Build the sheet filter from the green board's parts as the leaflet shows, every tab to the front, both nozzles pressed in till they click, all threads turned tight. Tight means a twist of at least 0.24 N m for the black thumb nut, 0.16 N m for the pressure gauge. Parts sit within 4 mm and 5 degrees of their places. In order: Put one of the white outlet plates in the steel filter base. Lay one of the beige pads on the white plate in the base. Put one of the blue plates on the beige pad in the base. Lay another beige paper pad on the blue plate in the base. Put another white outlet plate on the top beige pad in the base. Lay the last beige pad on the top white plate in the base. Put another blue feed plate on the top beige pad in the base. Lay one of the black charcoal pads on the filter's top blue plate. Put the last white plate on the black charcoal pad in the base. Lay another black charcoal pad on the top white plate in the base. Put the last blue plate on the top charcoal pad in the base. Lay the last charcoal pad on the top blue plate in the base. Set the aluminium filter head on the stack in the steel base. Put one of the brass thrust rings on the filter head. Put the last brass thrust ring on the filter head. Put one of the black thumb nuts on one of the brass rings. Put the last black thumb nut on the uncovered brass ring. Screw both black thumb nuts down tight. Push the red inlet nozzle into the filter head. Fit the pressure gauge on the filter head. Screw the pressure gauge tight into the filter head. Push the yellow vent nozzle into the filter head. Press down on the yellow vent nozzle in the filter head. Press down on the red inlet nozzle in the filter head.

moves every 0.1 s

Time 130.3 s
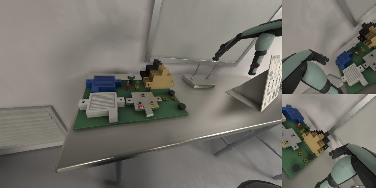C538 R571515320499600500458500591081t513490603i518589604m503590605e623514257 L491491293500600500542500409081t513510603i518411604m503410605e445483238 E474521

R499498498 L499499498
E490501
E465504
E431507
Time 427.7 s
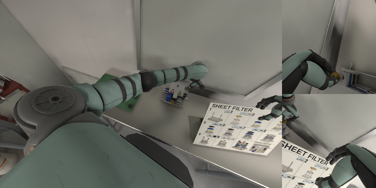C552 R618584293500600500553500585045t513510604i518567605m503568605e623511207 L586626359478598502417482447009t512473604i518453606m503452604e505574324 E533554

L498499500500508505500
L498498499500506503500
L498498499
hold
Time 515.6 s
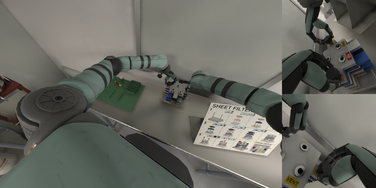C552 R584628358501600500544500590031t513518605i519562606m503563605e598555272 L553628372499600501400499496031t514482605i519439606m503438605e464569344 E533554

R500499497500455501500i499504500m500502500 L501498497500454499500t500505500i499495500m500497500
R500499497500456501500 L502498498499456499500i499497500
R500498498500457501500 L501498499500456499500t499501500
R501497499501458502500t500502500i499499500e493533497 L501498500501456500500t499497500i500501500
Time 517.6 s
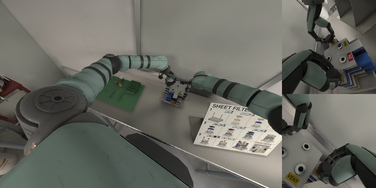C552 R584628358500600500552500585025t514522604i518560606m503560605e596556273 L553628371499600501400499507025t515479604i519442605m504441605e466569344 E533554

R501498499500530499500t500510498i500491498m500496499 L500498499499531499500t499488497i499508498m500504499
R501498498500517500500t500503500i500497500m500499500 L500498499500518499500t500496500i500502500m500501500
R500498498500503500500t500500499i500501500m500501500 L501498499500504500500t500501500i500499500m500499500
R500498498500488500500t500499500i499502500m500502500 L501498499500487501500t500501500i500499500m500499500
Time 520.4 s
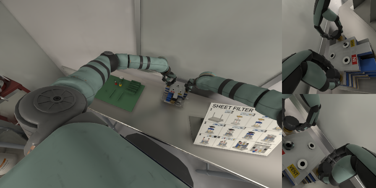C552 R584628358499600500532501595025t513521604i519559606m504560605e599554271 L553628371499600500402499483025t514479605i518442605m503441605e464566345 E533554

R501498499500541499500 L500498500500543499500
R501498498500533499500t501514496i499489497 L500498499499535499500t498483495i499511497m500505498
R500498498500522499500t500506498i499495499m500497499 L500498499499523499500t499492498i499505499m500502499
Rt499500500i500501500m500501500 Lt500501500i500499500m500499500
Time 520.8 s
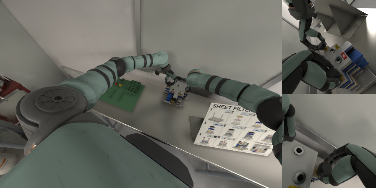C552 R585628358499600500573500568026t514521604i519559605m504559605e590555276 L553628371500600500406500534025t515479605i518441606m503441605e472571342 E533554

R500498498500493499500t500499500 L501498499501493500500
R500498497500479499500t500499500i500502500m500502500e513496494 L501498498501478500500t499502500i500498500m500498500
R500498497500467500500t500498500i500502500m500503500 L500498498500466501500t499502500i500498500m500498500
R500498498499459501500t500496500i500504500m500504500 L500499498500457501500t500503500i500496500m500496500
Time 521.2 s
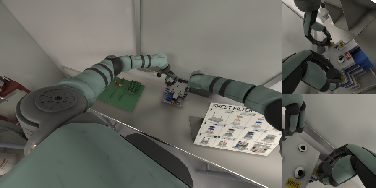C552 R584628358501600500552500586031t514519604i519562606m504562605e596553274 L553628372499600500400499505031t515482605i518439606m503439605e466569344 E533554

R500499498499456501500t499495500i500504500m500504500 L501499498500455499500t499505500i500495500m500495500
R501499497500457501500i499503500m500502500 L501498497500457499500m500497500e497493502
R501498497501459501500i499501500 L501498498500458499500t498502500
R500498499501460501500 L501498499500458499500i499500500
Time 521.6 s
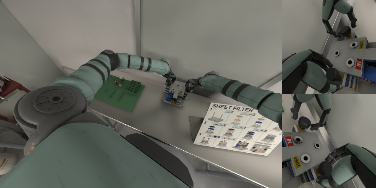C552 R584628358501600499490501599038t513514604i518565606m504565605e602557268 L553628371500600500418500443039t514487605i518434606m503435605e463564346 E533554

R500498499500460501500t500502500i500498500m500498500 L501498500501458500500t499496499i499503499m500501500
R500498498500463501500t500505500i500494500m500495500 L500498500501462500500t499494500i500506500m500505500
R500499498501469501500m500495500 L500498500501468500500
R499499497501480501500t500504500i500494500m500495500 L499499499500479501500t500496500i500505500m500505500
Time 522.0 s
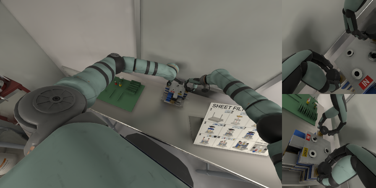C552 R585628358500600500440500580031t513518604i518561606m504562605e596567270 L554628372501600500461501408031t512483605i518439606m503439605e471567344 E533554

Rt500504500i500499500m500495500 Lt500501500i500506500m500505500
Rm500499500 Li500506500m500505500
R499498498500502499500i500495499m500499499 L499498498501501500500t501494499i500503499m500501500
R499498498500511499500t500510498i499490498m500497499 L499498498500511500500t501487498i499507498m500502499
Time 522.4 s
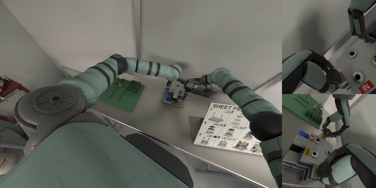C552 R584628358500600500436500576029t513519605i518560606m504560605e595568271 L554628371501600500467501406028t512483605i518442606m503442606e472568343 E533554

R499498498500522500500t501512497m500496498 L499499498500522501500t502481495i499511496m500504498
R500498498500531500500t501514497i499490498m500495499 L499499498500532500500m500506497
R500498498500538499500t502515496i500489497 L499498498500540500500t501482495i500513496m501507498
R500499498500541500500t502516496i500487497m500494499 L498498499500543500500
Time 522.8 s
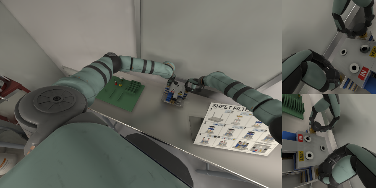C552 R584628358501600499474501597026t512520604i518559606m503560605e602561268 L554628371500600500429500430025t513480604i518442605m503441605e465566345 E533554

R500499498501542500500i499487496m500494498 L498499499499544500500t500483495
R500498498501543499500 L499498499500544500500
R500498499501544499500 L499498500500545500500
R501498499500544499500 L499498500500545500500
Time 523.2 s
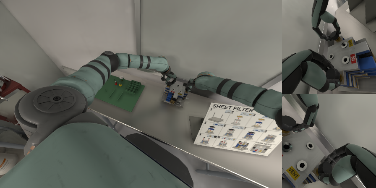C552 R584628358500600500538500593026t513521604i518559605m503559605e598554272 L553628371499600500401499489025t514480604i519442605m504442605e464566345 E533554

R501498498500538499500 L500498500500540499500
R500498498500530499500t501511497i499491498m501496499 L500498499499532499500t499488497i499509498m500505499
R500498498500517499500t500503500i500497500m500499500 L500498499499518499500t499496500i500503500m500501500
R500498497500503500500t499499500i500501500m500501500 L500498499500503500500t500501500i500499500m500499500
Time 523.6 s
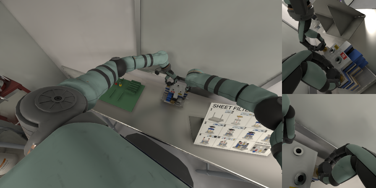C552 R584628358500600500574500568027t513520604i518559606m503559605e590555276 L553628371500600500406500535026t515481604i519442605m504442605e473571342 E533554

R501498497500487500500t500499500i500501500m500501500 L501498498501487500500t499501500i500499500m500498500
R500498498500474500500t500498500i500501500m500502500 L501498499500473500500t499501500i500498500m500498500
R500498498500465500500t500498500i500502500m500503500 L500498499500463501500t499502500i500497500m500497500
R500499497499459500500t500495500i500504500m500505500e521500486 L500499498500457500500t500504500i500495500m500495500e487476508
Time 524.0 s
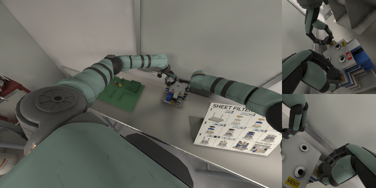C552 R584628358500600500547500588031t513518605i518562606m503562605e597555272 L553628372499600500400499499031t514483605i519439606m504439605e466568345 E533554

R501499497499456500500m500503500 L500498496500456499500i499495500e495481506
R501498497500456501500 L500498497500457499500t499503500e499500500
R501498498501458501500 L501498499500457499500t499501500i499499500
R500497499501458501500e498534493 L502498500500456500500
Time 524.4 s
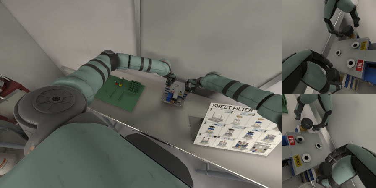C552 R584628358501600499484501599038t513514605i518565606m503565605e602558268 L553628371500600499421500438039t513486605i518435606m504435605e464565346 E533554

R500498499500459501500t500506500i500494500m500495500 L501498500501457500500t499494500i500505500m500505500
R501500498500464501500 L500498500501463500500t500494500i500506500
R499499498501474501500i500493500m500495500 L500498499501473500500t500494500i500506500m500505500
R498499497501487501500t500505500i500498500m500495500 L499499499501486501500t500499500i500506500m500505500
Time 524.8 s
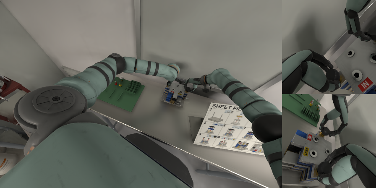C552 R585628358500600500437500578029t513519605i518561606m503560605e595568271 L554628372501600500464500407030t513482605i518440606m504440606e471567344 E533554

R498499497500496500500t499500500m500495500 Li500506500m500506500
Rt500501500i499496499m501499500 L499498498500499501500t500497499i500502499m500501499
Rt500508498i499491498m501497499 Lt501490498i499505498m500502499
Rt501516496i499487497m501495498 Lt501483496i499509497m500504498
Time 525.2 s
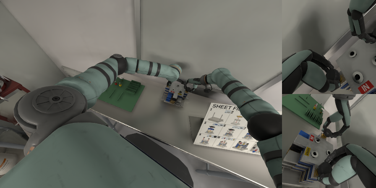C552 R584628358500600500435500576028t513518605i518559606m503559606e594568271 L554628371500600500468500405028t513482605i518442606m504441606e473568343 E533554

R500498497500505500500t502519495i500486497m500494498 L499498498500505500500t501481495i499512497m500506498
R500498498500516499500t502518495i500487496m500494498 L499498498500516500500
R500498498500527499500 L499498499500528500500i500513497m500507498
R500498498500536500500 L498499499500537500500
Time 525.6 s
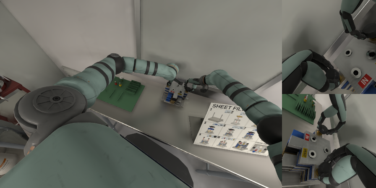C552 R584628358501600500453501588025t513520604i519558606m503559605e599567268 L554628371500600500447500415025t513480604i518443605m503441605e468567344 E533554

R500498498501541500500 L498499499500542500500
R500498498501542500500e501472507 L498499499500544500500
R500498498501542500500 L498499499500544500500
R500498498500543499500 L498498500500544500500
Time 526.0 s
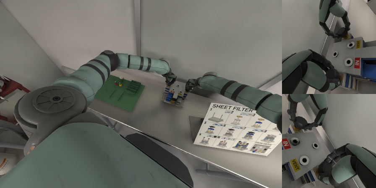C552 R584629358500600500513500599025t513521604i519559605m503559605e602556269 L554629371499600500406499465025t514480604i519443605m503441605e463564346 E533554

R500498499500544499500 L499498501500545500500
R500498499501541499500 L500498501500542499500
R500498498501535499500 L500498500499536499500
R500497498500524499500t501508499i499493499m500496499 L500498499500526499500t498491498i499506498m500503499
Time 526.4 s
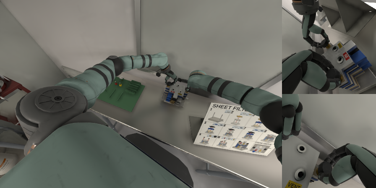C552 R585629358500600500567500574025t513521604i519559605m503559605e593557275 L553628371500600500403500525025t516480604i519443606m503442605e470570343 E533554

R500497498500512500500t499500500i500499500m500499500 L501498499500513500500t499500500i500501500m500499500
R500498498500497500500t500499500i500501500m500501500 L501498499500497500500t499501500i500499500
R500498498500482499500t500499500i500501500m500502500e511496494 L501498499501481500500t499501500i500498500m500498500
R500498497500470500500t500498500i500502500m500503500 L500498499501468501500t499501500i500498500m500497500
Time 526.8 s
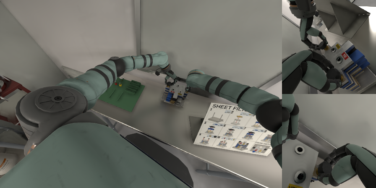C552 R584629358500600500569500573029t513519605i519561606m503560606e593556275 L553628371500600500404500528028t516482605i519441606m503441605e469570343 E533554

R500498498500462501500t500497500i500503500m500503500 L500498499500460500500t500502500i500497500m500497500
R500498498500457501500t500495500i499505500m500504500 L501498498500456499500t499505500i500493500m500495500
R501498497500457500500 L500499496500456499500t498504500i499494500e496489503
R501498497500458501500t499497500i499502500 L501499497500457499500t498502500i499497500e503502499
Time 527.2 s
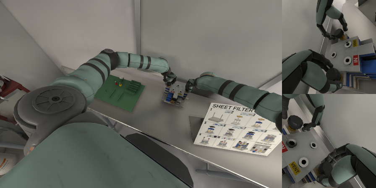C552 R584628358501600499509501600037t513515605i519565606m503565606e602557269 L553629371499600500408499460038t515486605i519435606m503436605e463563346 E533554

R500498498500458501500 L501498499500456499500
R500498499500458501500t499502500i499498499m501498499 L501498500500456500500t499497500i499502500m500501500
R500498499500462501500t500506500i499494499m501494499 L500498500501460500500t499494500i500506500m500505500
R500499498501467501500 L500498500501466501500
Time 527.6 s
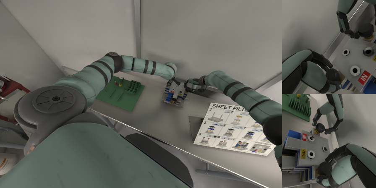C552 R584628358501600499451501587035t513516605i518563605m504563605e599566269 L554629371501600500450500414035t513484605i518437606m503437605e469566345 E533554

R499499498501478501500t500505500i500495500m500495500 L499498500501478501500t500495500i500506500m500505500
Rt500504500i500499500m500496500 L499498499501491501500t500498500i500507500m500505500
Rt500504499i500498500m500499500 Lt500500499i500507500m500500499
R499498497500501499500t501511497i500495499m500498499 L499498499500501500500t500495499i500504499m500502499
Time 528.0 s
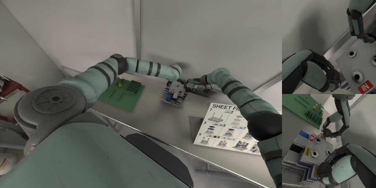C552 R584629358500600500435500576029t513519605i517561605m504559605e594568271 L554628371500600500468500405029t513482605i518442606m503440606e473567343 E533554

R500498498500509499500t501512497i500494499 L499499498500509500500t501487497i499507497m500504498
R499498498500521500500t501510498 L499499498500521500500t502482496i499510497m500506499
R499498498500531500500t500511498i500493499m500497499e521484490 L499498498500532500500t501487497i499508498m500504499
R499498498500538499500t501512497m500496499 L498498499500539500500t501487497i500509498m501505499
